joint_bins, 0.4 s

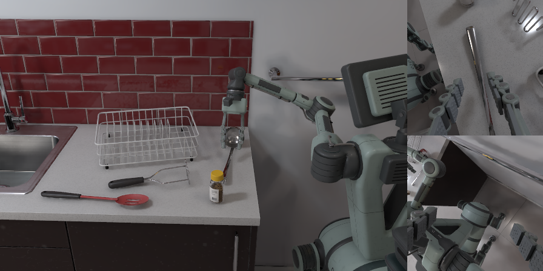R joints 150 66 -90 92 -35 112 -133, 346 -270 357, 14 52 -84, 17 -85 -50, 116. L joints 92 -22 66 106 56 105 67, 355 442 87, -40 14 -91, 33 95 0, 43. Torso joints 293. Camera -880 730 765, 88 -13 -45, -15 -99 0

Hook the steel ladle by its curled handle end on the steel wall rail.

128 128 128 128 128 128 128 255 113 131 139 150 145 109 117 94 128
